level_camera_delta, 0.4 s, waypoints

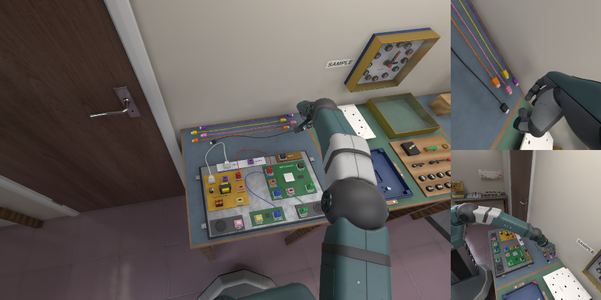R 330 691 566, 35 93 8, -23 0 97, 11, tips 18 29 106, 18 65 108, 6 44 74. Base. Head 77 58. Camera 742, 0 85 52, 100 0 0

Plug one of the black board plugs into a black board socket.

R511563504501504502501t500500500i500499500m500500500 B500500500 E499500
